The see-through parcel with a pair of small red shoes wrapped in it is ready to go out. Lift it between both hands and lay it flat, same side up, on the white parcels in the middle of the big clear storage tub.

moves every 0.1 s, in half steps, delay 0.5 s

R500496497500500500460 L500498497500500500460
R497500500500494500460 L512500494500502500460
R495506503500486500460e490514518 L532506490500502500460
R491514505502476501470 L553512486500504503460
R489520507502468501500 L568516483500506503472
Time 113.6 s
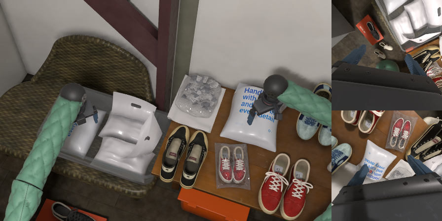C558 R615865473500600500410500456110e723836412 L435864457500600500590500544110e403827336

R488520508502466501500 L576516479500506503500
R488522508500464500500 L580518477499506504500e513496519
R487524510501462498500 L583518477499508504500e517492524
R487524510502460501500 L584518478500508503500e517496527
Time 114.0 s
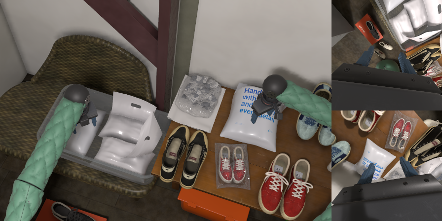C558 R614867474500600500415500447060e723839414 L442866456499600500591501542052e403827337

R487522510502462501500 L583518477500506503500e517498527
R487524510502462501500 L586520477499506502500e520500532
R487522510502462501500 L584518478499508502500e523498535
R488524508502462501500 L583520477500508503500
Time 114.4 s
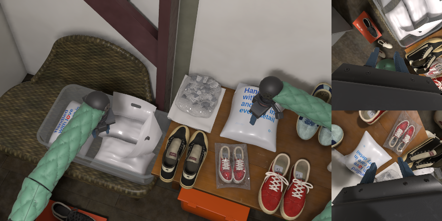C558 R612873476500600500432500426060e721840416 L459870452496600500593504538042e405826339

R488524508502462501500 L583518477499508504500
R487522507502462501500 L583518477499506504500
R487524507500462500500 L582520479500506503500
R488524508500462500500e486498514 L582520479500508503500e533496542
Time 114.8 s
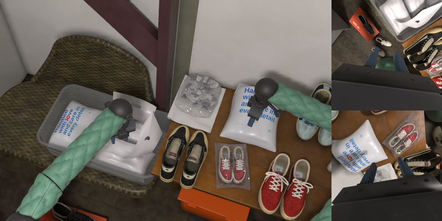C558 R609879479499600501456500410060e720841418 L477875448493600499594506533042e409824343

R488524508500462503500e486498514 L583520477500508503500e539492544
R488524508500462503500 L586520477500506503500e542494547
R488524508502462501500 L582522479500506503500e542500547
R488524508502462501500 L582522479500508503500e545500549
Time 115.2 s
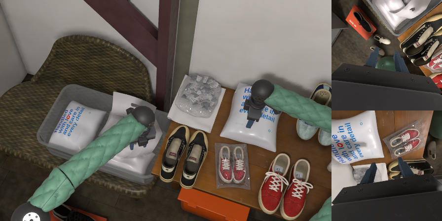C558 R607885481498600500483500401060e718842420 L495880443490599500596510528042e414823350

R489522507500462500500 L582520479500508503500e548500549
R489524507500462500500 L584520478500506503500e552498550
R489526507499462502500 L582522479500506503500
R489524507500462503500 L583522477500508503500
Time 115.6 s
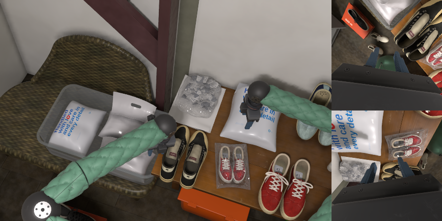C558 R604891483497600500512500401060e716843422 L513885439487599501597513523042e423820359

R489524507502462501500 L580524477500508503500
R491524505500462500500 L582524479500506503500
R491526505500462500500e485502516 L582524479500506503500e568502550
R491526505499462502500e485502516 L582524479500508503500e570502547
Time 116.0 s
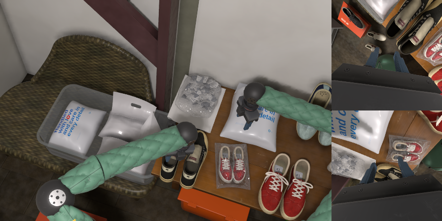C558 R602897485496600498540500408060e714844425 L531890435484599501597515518042e433818368

R491526505499462502500e485506516 L582524479502508504500
R492528504500462500500e485508516 L580528480502506504500
R493526505502462501500e486508514 L580528480500506503500
R493526505502462501500e486510514 L582530479500508503500
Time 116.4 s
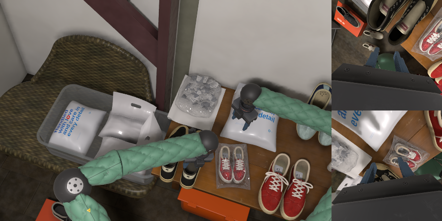C558 R600903487496600497564500423060e712845427 L549896431482598502598518513042e446818378

R495526503500464500500e485510516 L578530481502508501500
R494526501499464502500e486508514 L576534479502508501500
R494526501499462502500 L573536480502506504500
R497526500500464500500 L571540483502506504500
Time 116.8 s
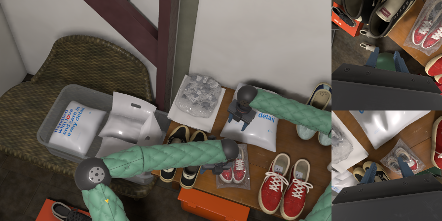C558 R598910488497600495584500445060e710846429 L567902426479598504597521508042e462818386

R497522500500468500500 L561540485500506503500
R498520499500472500500 L547538487502506501500
R498516499500476500500 L534538489502504501500
R500512497500480500500 L522536492502504501500
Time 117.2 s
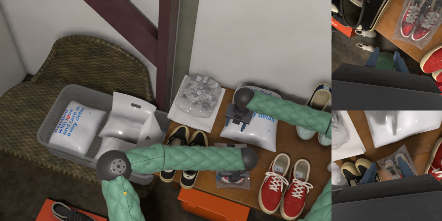C558 R597916489498600494596500470060e708848431 L583910422476597506597523503042e478820394

R500508497500486500500 L509524495
L503508497
hold
hold
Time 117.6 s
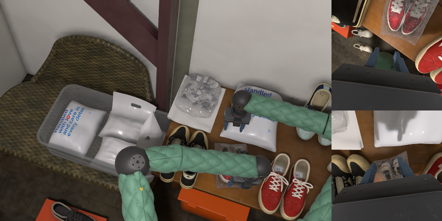C558 R597921490499600493600500492060e707850433 L594919420475596507597526499042e490824399

hold
hold
hold
R497492497 L497494497
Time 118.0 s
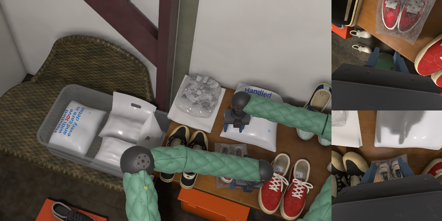C558 R597923489500600493600500498060e707850433 L596923420474596508597526498042e492826400

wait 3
R504512498e493502505 L504512501
R505528497 L507530503
R504544495 L506544502e520528514
R502550494 L502550504
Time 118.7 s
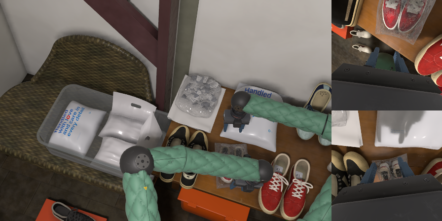C558 R597922489500600493600500498060e707850433 L595922419474596508597526498042e492826400

R501552493 L500552503
R499550492 L500550503
R499542492e488514511 L499544504
R499532489e491506508 L499534507
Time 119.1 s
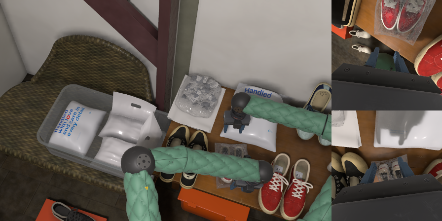C558 R598927489500600493600500498060e707851433 L596927420474596508597526498042e494829401

R498520483 L499520514
R499512476 L499512520
R500504472 L500506526
R500498472 L501500527
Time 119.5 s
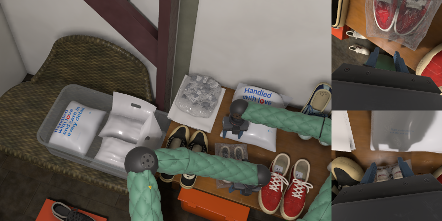C558 R598938488500600493600500498060e706855434 L596939421474596507597526498042e496835404

R500496474 L500496523
R499498476 L499496520
hold
hold
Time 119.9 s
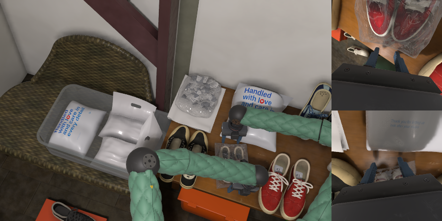C558 R598943484500600493600500498060e707856434 L596943425474596507597526498042e497838405

hold
hold
hold
hold
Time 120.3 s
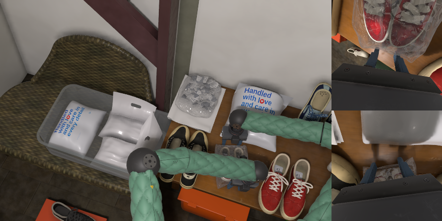C558 R598943480500600494600500498059e709856433 L597944429474596507597526498041e497839405

hold
hold
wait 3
R499494492 L499494504
R499486492 L499486504e506496499
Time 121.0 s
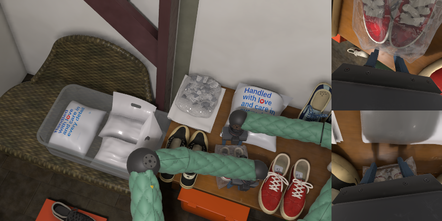C558 R598943480500600494600500498059e709856433 L597944429474596507597526498042e497839405

R501474493 L499474504
R501454493 L500454503
R498434493e500484497 L499434504
R498412493e498476496 L497412503
R498398493e499476494 L497396503
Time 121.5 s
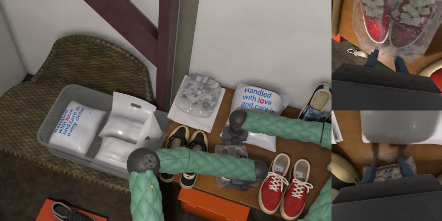C558 R597943480500600494600500498059e709856433 L597943429474596507597526498042e497839405

R499388492e501474493 L499386504
R501384493e501474493 L499382504
R499390494e495474496 L499390504
R498406493e493476499 L499406502
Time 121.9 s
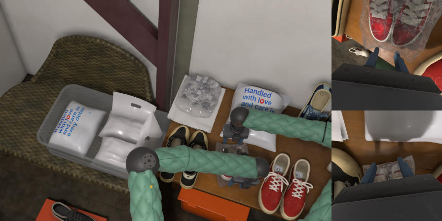C558 R598933480500600494600500498059e710853431 L597934429474596507597526498042e495832403

R498428493 L500428503
R499450494 L499448504
R499472494 L499470504
L497486503
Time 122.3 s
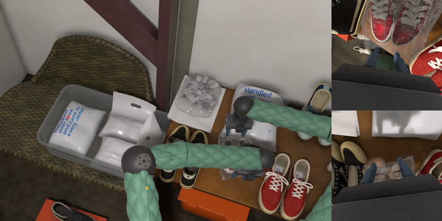C558 R598910480499600494600500497059e711847428 L597911429475596507597526498042e492821398

R499494492
hold
hold
hold
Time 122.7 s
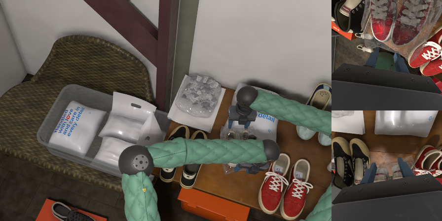C558 R598898480499600494600500497059e711844428 L597898429475596507597526498042e491816395

hold
hold
hold
hold
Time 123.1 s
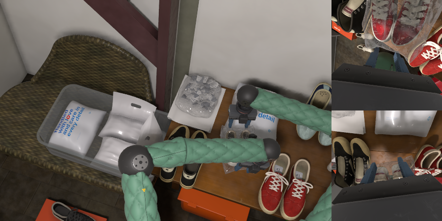C558 R598897480500600494600500498059e711844428 L597897429474596507597526498043e491816395

hold
hold
hold
hold
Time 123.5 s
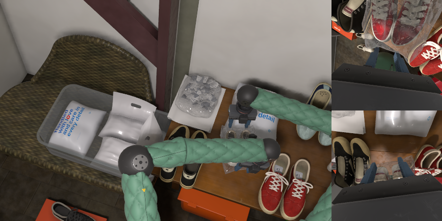C558 R598897480500600494600500498059e711844428 L597897429474596507597526498043e491816395

hold
hold
R482492500497502500500 L474492510503504500500
R462488508497506500500 L448488520503508500500
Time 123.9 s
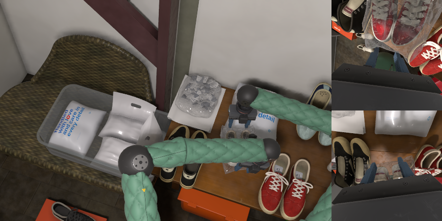C558 R598897480500600494600500498059e711844428 L597897429474596507597526498043e491816395

R445486514498512499500 L423484525501510498500e437504485
R439484518498516499500e442470533 L412484529503514500500e428504480
R434482518497520500500e438468535 L401484533503518500500e418508477
R432482520499522502500e435474535 L395484534503522500500
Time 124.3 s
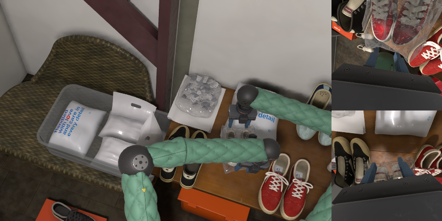C558 R597897480499600494600500497060e709843429 L596897429474596507597526497043e490816395

R434486518499522502500e437480534 L391486535503524500500
R432488517499524502500e434482534 L390486537502526501500
R433488515497528500500e435482532 L390488540502526501500
R436490515497528500500e435484530 L390490540503528500500
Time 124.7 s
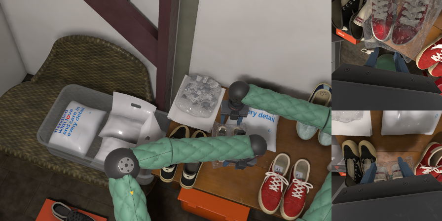C558 R586895485499600494599500488060e698837435 L580895434476597509596525488043e473816390

R437492514499528502500 L392492541503528500500
R437492511499530502500 L395492541503530500500
R438490509499530502500 L396492542503530500500
R435494507499532502500e435486522 L394492545503530500500e431532462
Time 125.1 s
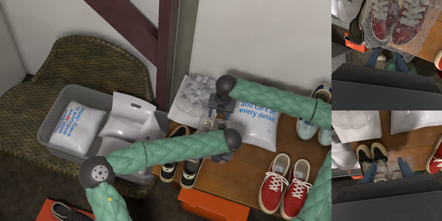C558 R572893490498600494596500471060e686832441 L557893441478597513592525471043e454818383

R434496505499532502500 L395494546503532500500e438530462
R437496505499530502500 L399494545503532500500e442536466
R435496504499532502500 L397498548503532500500e444542467
R435498501499532502500 L400500550504532498500e451542471
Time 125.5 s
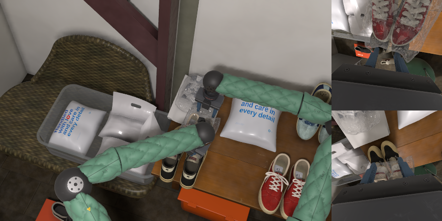C558 R560892494497600494587500451060e675828445 L535893450481597518584525452043e436824374

R432498499499532502500 L403500550504534498500e459540474
R429498499499534502500 L402502551503534500500
R429500499500534503500 L403504553503532500500
R426502499500534503500 L403506556503534500500
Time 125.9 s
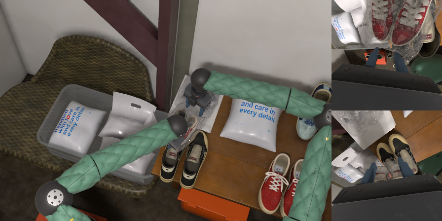C558 R547893497496600495574500432060e663824448 L512893459486597521571525434043e423830365

R423504497499532502500e419500514 L407508554503534500500e479542494
R422506498499532502500e415498513 L410510553503532497500e487540497
R417510497500532503500e413504512 L409510555503532497500e491544505
R416512499500532503500e410510512 L411516556503532500500e496548512
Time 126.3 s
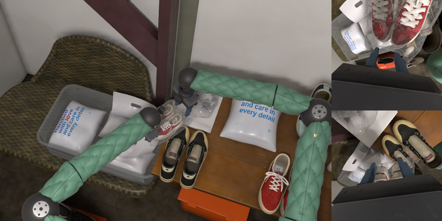C558 R534893498495600496555500416060e651822451 L491894470491597524553525419043e414838359

R413516499500530503500e407514510 L413520556503532500500e500548518
R410518499500530503500e403518509 L415524554503530500500e505550522
R410526499500530503500e400524509 L415528554503530497500e511550527
R409530501500528503500e398532508 L419534553501528498500
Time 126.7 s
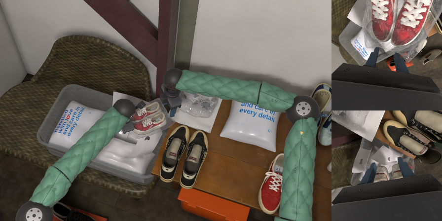C558 R519896499494600498533500406060e635820452 L470897482498597525533525409043e410845357

R408538505500526503500e395538505 L420540551503526500500
R411548505500522503500e397546504 L425548548503524500500
R414558505502520504500 L428560544501522498500
R421568505502518504500 L439570540501518498500
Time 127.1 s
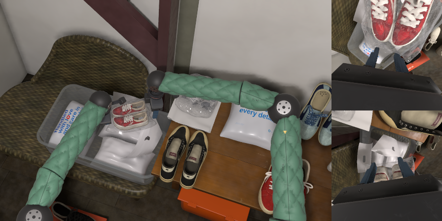C558 R501901500494600499511500401060e618821453 L450903493503597525511525404043e410853359

R430580507500514503500e409574504 L447582534501514498500
R440590508500512503500e416576502 L457588527503512500500
R454594506502508504500e432580504 L471594520503508500500
R466598503502506504500e444586506 L480596515501506498500
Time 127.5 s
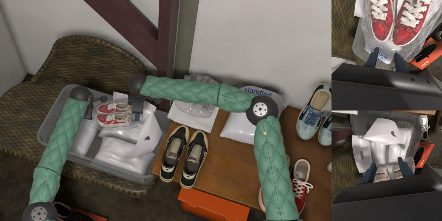C558 R483911501495600500494500400060e599827453 L432914504508597524493525403043e414862365

R476594501e455582505 L492592509
R482588500e462576503 L496588505
R490574500e469568503 L503574503
R494566501e472566503 L507564501
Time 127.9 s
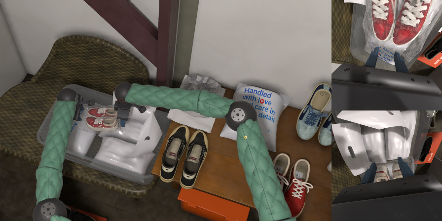C558 R470929503495600500483500401060e584839454 L419933511511597524484525405043e418874371

R496554499 L508552499500502500500
R494546498 L508544499
R494532498 L508532499
R494524498500502503500 L508522499501500498500
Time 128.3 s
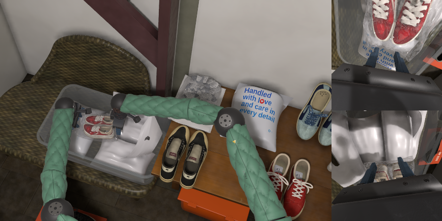C558 R466950504494600501482500402060e579851454 L415953513512597523482525405043e422884374

R496510499e489542501 L510508500
hold
hold
hold
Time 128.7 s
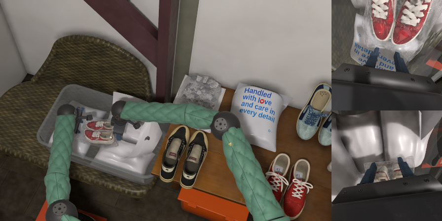C558 R466962504494600501482500402060e577858455 L415965513511597523481525405043e424891375

hold
hold
R508498496 L499494502
R521496494 L486494504
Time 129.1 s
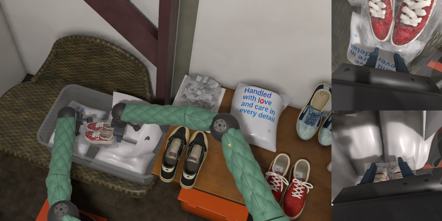C558 R466964504494600501481500402060e577860456 L415968513511596524482526405043e424892376

R528494494 L479492504
R528492494 L477488502
R522480495 L480474502
R515462497 L489460501
R512440494e504480498 L491440498e517480517
